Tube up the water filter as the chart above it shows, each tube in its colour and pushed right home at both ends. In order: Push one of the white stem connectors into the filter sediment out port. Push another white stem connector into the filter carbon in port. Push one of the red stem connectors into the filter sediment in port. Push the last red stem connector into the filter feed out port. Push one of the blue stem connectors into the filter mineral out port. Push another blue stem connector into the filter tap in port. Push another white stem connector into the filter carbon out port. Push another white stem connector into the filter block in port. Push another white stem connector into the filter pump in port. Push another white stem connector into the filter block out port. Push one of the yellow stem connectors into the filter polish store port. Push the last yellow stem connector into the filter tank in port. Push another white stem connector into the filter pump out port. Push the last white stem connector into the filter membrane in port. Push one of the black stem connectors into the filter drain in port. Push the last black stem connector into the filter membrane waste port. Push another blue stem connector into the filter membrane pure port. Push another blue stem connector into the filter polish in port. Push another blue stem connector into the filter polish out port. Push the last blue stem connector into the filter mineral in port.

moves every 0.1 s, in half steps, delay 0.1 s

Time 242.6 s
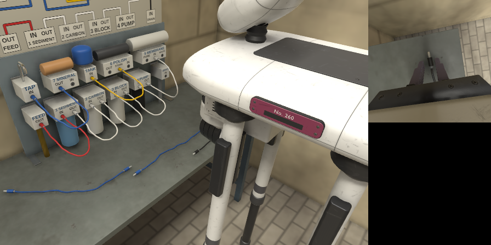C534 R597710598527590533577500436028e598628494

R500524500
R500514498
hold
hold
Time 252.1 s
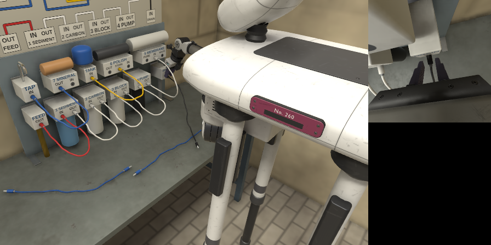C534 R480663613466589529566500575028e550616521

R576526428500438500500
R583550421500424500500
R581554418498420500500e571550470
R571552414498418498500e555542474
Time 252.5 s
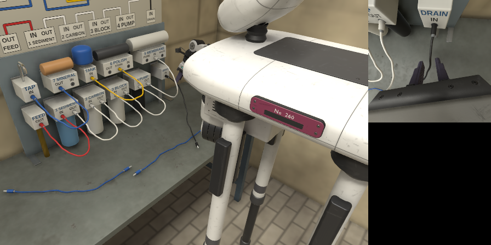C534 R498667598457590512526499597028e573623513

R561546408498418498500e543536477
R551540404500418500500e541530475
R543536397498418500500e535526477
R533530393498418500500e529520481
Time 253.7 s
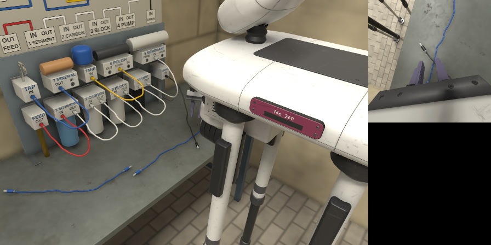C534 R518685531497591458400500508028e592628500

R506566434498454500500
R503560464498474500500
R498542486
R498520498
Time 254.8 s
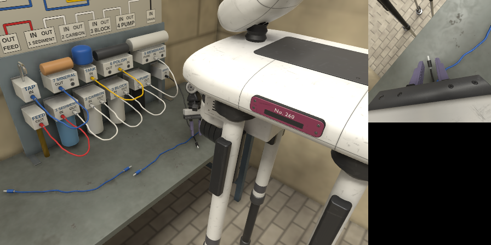C534 R519698518509590458402500479028e592631500

R504526504506500500500e504504496
R506544508508500502500e504518494
R508558510508500502500e506526492
R506560508e502524496
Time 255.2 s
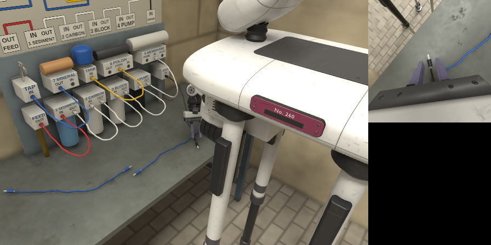C534 R520703519508592461402500479028e593632499

R502552504
R500536502502500500500
R500518502
R500506500
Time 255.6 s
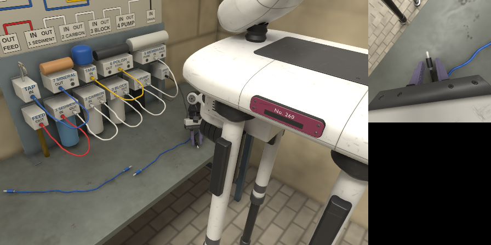C534 R520714521508593463402500479028e592638499

R500504500
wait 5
R500504500500500500472
hold
hold
hold
hold
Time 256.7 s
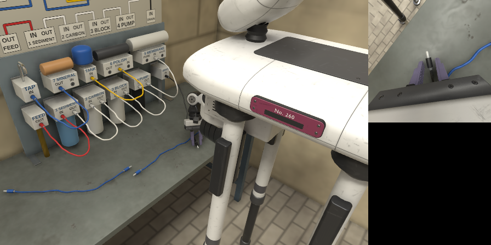C534 R520714521508593464402500479025e592638499

hold
hold
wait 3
R500492500
R500474502500502500500
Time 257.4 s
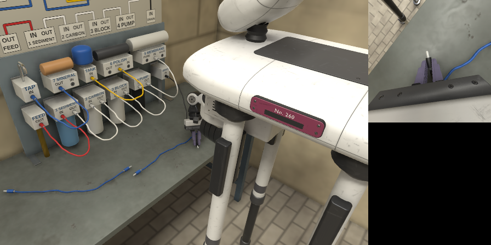C534 R520714521508593464402500479012e592637499

R500446516500512500500
R499426538498524500500
R498432572498544500500e494470510
R493446600498562500500e486476516
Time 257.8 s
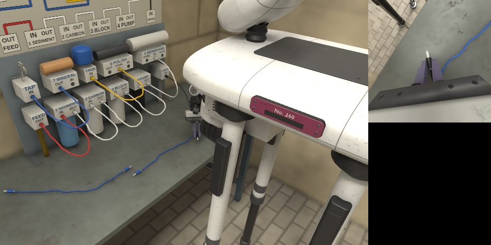C534 R520702526503593463400500491012e593634499

R489448610498574500500e481480517
R485442606500580500500
R481432597500582500500
R477422591500580500500
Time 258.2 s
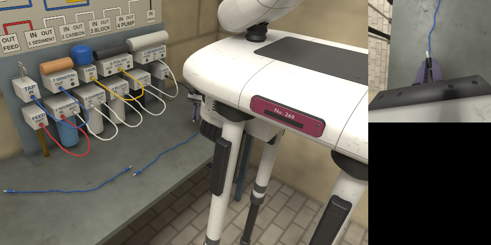C534 R517691549483592465411500545012e589629502

R475414587500580500500e486454510
R473408583500580502500e484446511
R473402581500580502500e486446506
R474402579500580502500e482444507
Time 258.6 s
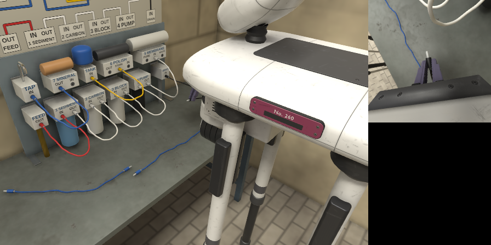C534 R512672567466592480451500587012e586621505

R472402577500580500500e476440507
R470400577500580500500e470438507
R470398575502580502500e464432507
R472400577502580502500e454430509
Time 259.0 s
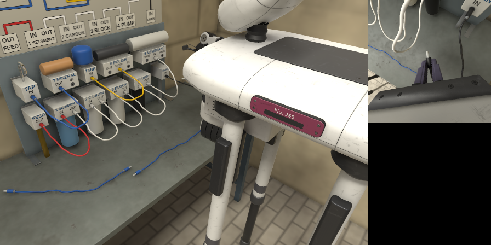C534 R505648585460592506515500599012e578605507

R468406579500576502500e440434510
R462418579500570500500e425458522
R452442579502556500500e413484533
R448468572502538500500e405498537
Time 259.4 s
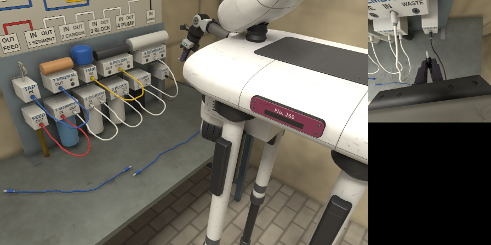C534 R497630602467591525560500580012e563595512

R456492553500520500500e421504528
R471504533500508500500
R488506516
hold
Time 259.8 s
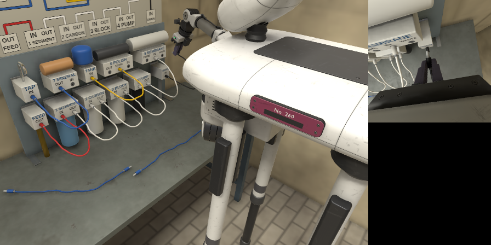C534 R490629610469591528567501574012e550597516

hold
hold
R500502500
hold
hold
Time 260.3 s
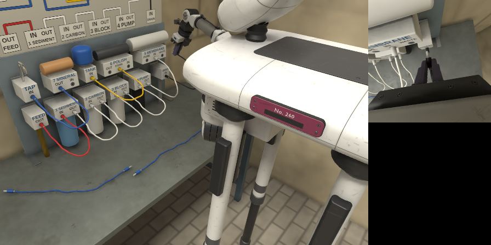C534 R490630610469591528567500574012e550597516

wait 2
R490502496
R478504493502500500500
R462508489
R454510485
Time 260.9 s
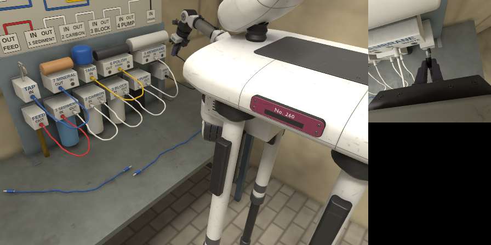C534 R487630609469591528567500574012e550597516

R460510487
R472508491
R482506499
R486506508
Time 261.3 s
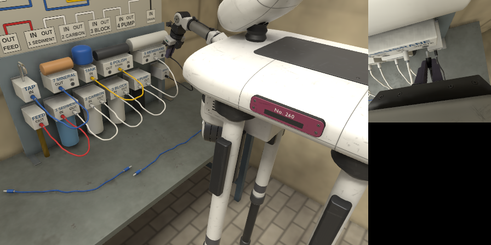C534 R479632606469591528567500574012e548597517

R488508512
R488508512
R488506512
R488502512e476498501
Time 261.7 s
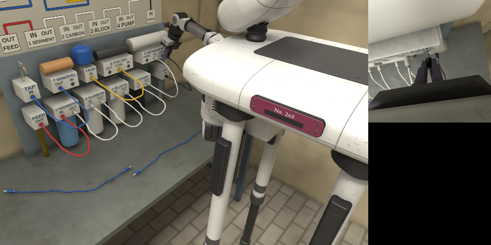C534 R476634609469591528567500574012e544599518

R490500508
hold
R498500502502500500500
R498500502
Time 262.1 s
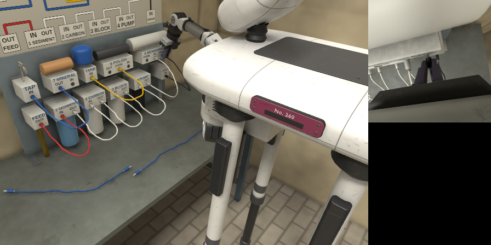C534 R475634610469591528567500574012e541598518

hold
hold
hold
R492500508
R486500514
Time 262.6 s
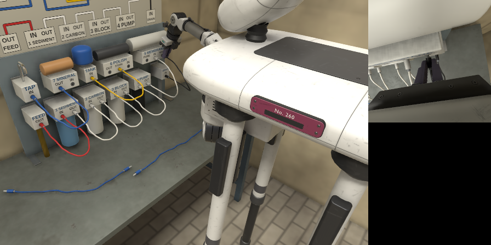C534 R475634610470591528567499574012e541598518

R481500517
R479500517
R484502513
hold
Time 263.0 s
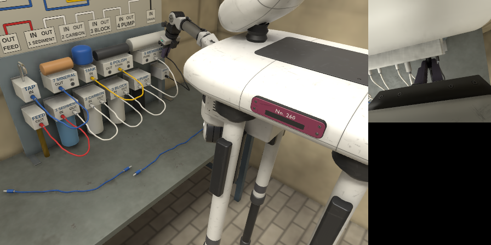C534 R474634611471592527567500574012e535600519

R490502508
R496502504
R498502502
hold
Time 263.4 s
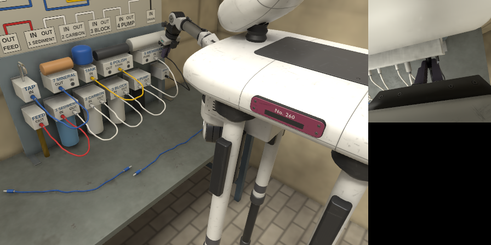C534 R474634611470591528567499574012e537599519

hold
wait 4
R492500506
R488500510
R484500513
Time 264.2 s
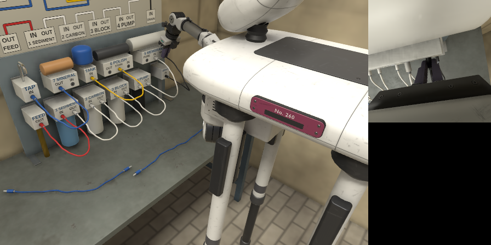C534 R474634611470591528567499574012e536599519

R482502515
hold
R484502515
R488502512
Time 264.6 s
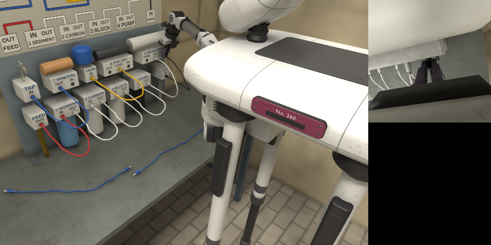C534 R474634611471592526567500574012e534600519

R494502506
hold
hold
hold
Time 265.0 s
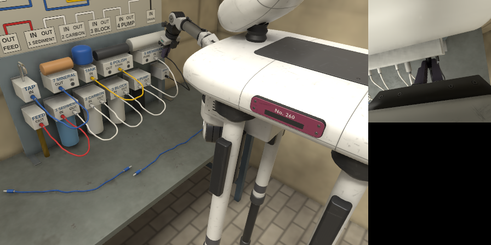C534 R474634611470591528567499574012e537599519

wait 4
R496500502
R500502500
R500500498
hold
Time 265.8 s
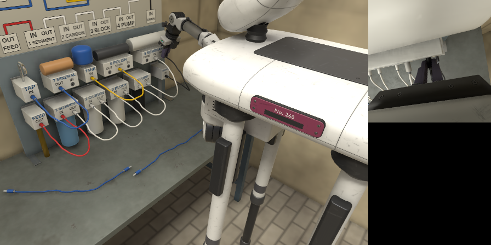C534 R474634611470591529567499574012e539599519

hold
R500500498500500500516
hold
hold
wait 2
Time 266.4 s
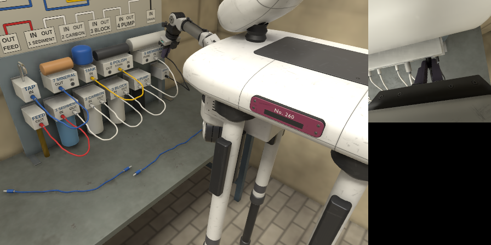C534 R474634611470591529568499574013e539599519

hold
hold
hold
R504492496
R512482490
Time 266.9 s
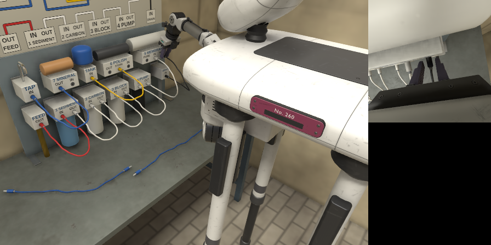C534 R474634611470591529567499574028e539599519

R523464473500502500500e540470485
R533454453500506500500e565468478
R540458423498516500500e595484473
R543470397498524502500e615504468
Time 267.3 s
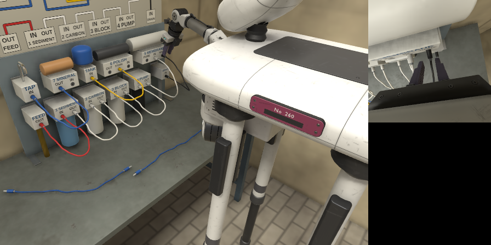C534 R478627605470591530569499572028e547594516

R546476381500528502500e617504460
R546480375500532500500e601502455
R544482375498532500500e583502457
R542484375498532500500e573508458
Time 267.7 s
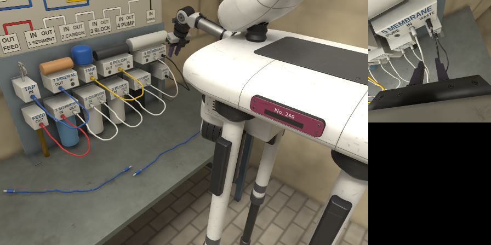C534 R488622582476590535582499557028e571594508

R544484375498532500500e566494452
R544482373498532500500e560476442
R544482373498532500500e552468438
R544484375498534500500e546474441
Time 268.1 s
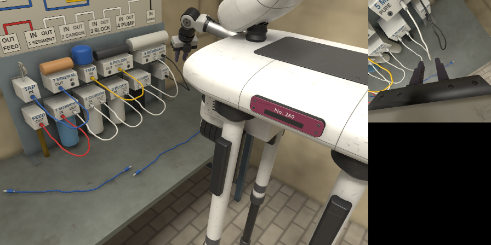C534 R499618552486590541594499534028e588591494

R546488375496534500500e539496457
R548494375498536500500e535500459
R554514384498544500500e538494449
R561536400498550500500e536498451
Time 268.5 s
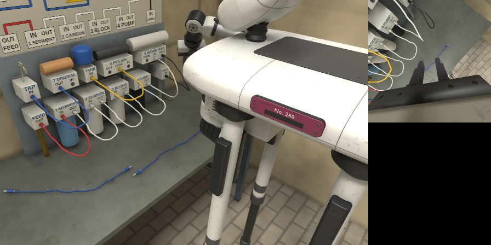C534 R507616529495590543599500513028e595590486

R560570446498552500500
R554600494498550500500
R543614535496542500500
R532612559498534500500e502528516
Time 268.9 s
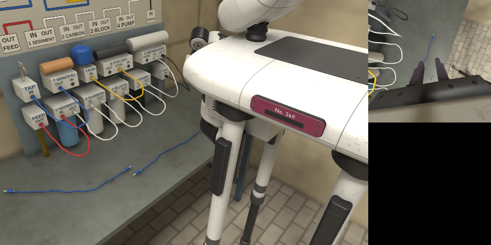C534 R520629517510590542597500476028e602592478

R526608571500528500500e493528526
R522606577500524500500e491534534
R520604579500524500500e487540542
R521604581500524500500e483544543
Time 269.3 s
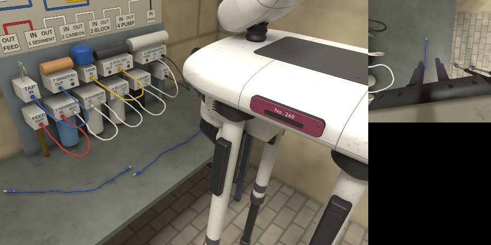C534 R526653531519591537589499455028e601598483

R521606581502524500500e481550543
R520606579502524500500e477554545
R518604575500522500500e479570543
R516604567500518500500e481578537
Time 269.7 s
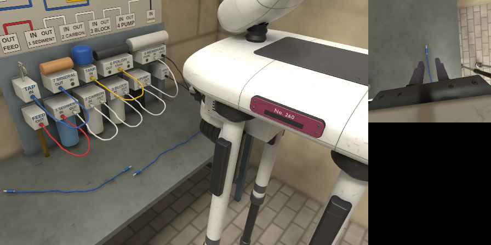C534 R530675547526591533580499440028e597609492

R512604550502514500500
R509598534502510500500
R503574520
R500546508
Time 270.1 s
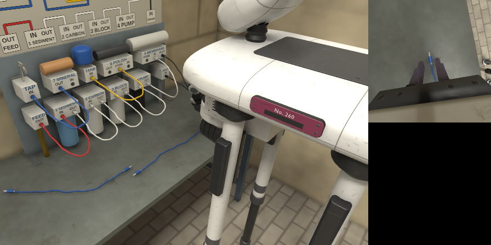C534 R533697558530591530572499431028e594624498

R500522502
Re498498502
hold
hold
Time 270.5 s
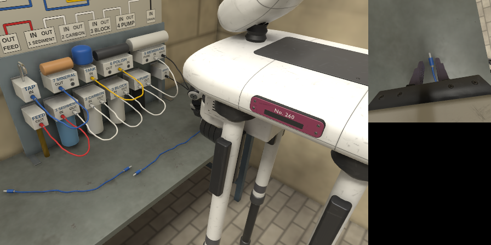C534 R533703559529591530572500431028e593627499

hold
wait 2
R500508500
R500516500
R502532498
